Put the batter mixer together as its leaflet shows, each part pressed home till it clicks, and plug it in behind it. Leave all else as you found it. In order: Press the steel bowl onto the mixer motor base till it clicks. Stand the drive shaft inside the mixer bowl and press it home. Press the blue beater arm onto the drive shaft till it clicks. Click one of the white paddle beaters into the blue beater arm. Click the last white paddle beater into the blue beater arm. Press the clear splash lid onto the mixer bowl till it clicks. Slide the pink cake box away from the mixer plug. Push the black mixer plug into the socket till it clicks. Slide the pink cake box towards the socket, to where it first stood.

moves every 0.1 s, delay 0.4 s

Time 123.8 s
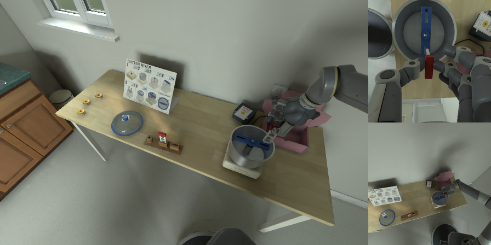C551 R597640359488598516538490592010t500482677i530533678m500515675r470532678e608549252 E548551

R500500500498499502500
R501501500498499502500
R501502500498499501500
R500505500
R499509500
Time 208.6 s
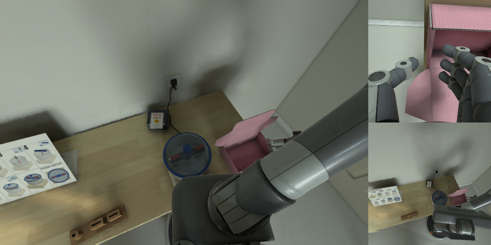C557 R618694344475585545409494460041t500466675i530531678m500531678r470532678e593546299 E496557

R497512507t500511500i500488500m500488500r500488500
R496517509i500488500m500488500r500488500
R495519509t500511501i500487500m500488500r500488500
R494520510t500511501i500494500m500494500r500495500
R495519510t500504500i500494500m500494500r500495500
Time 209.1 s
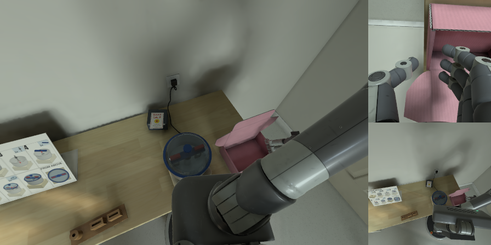C557 R617697345475586545408494460039t500467675i530529678m500530678r470530678e595549301 E496557

R496517508t500506500r500496500
R496513506t500505498i500496499m500496499r500496499
R498506504t500511496i500493498m500494498r500494498
Rt500502500i500499500m500499500r500499500
R500500500
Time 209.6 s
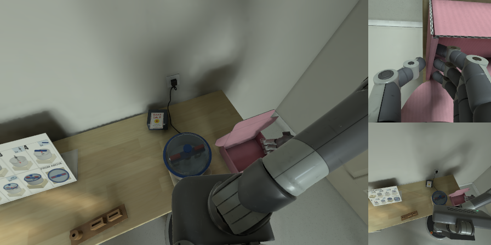C557 R615706350475586545409494460012t500481676i530516678m500517678r470518678e599555305 E496557

Ri500501500
Rr500499500
R499501501i500500499
R495500508500501500500
R491500517500502500500r500498500
R487500525500502500500
R484500529500503500500t500502499
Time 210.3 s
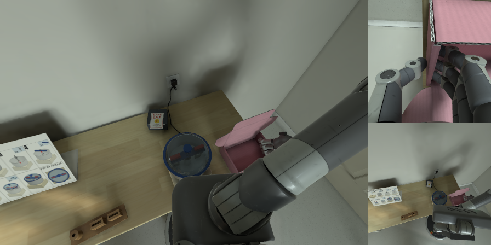C557 R614710352475586545408495460008t500483676i530514678m500514678r470515678e601557306 E496557

R482500530r500497499
R480500530500502500500r500497499
R478500530t500502499e493500510
R477500528500501499500t500503499
R476500528m500499499
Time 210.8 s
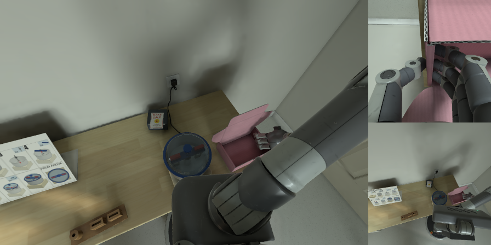C557 R609710362477586546407494463008t500483676i530514678m500514678r470515679e598557310 E496557

R475500528r500497498
R474500528
R475500526
R479499522
R485499516r500497499
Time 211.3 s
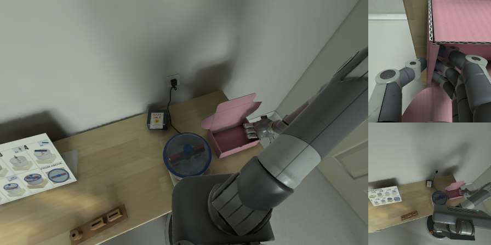C557 R596710378478586547406495465007t500484676i530514678m500514678r470514679e593558317 E496557

R493500509
Rt500503499
R500499500
hold
R499500501i500499501m500498500
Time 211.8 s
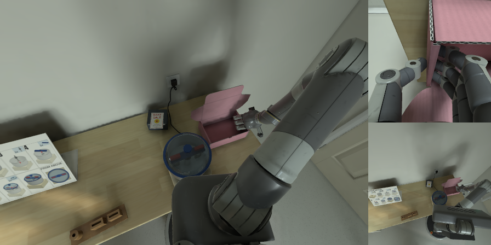C557 R585710391478586546406495465007t500484676i530514678m500514678r470514678e588559324 E496557

R493500506
R485500513r500496499
R479500519500499500500
R475500522i500500499r500496499
R473500522500499500500
R473499522500499500500
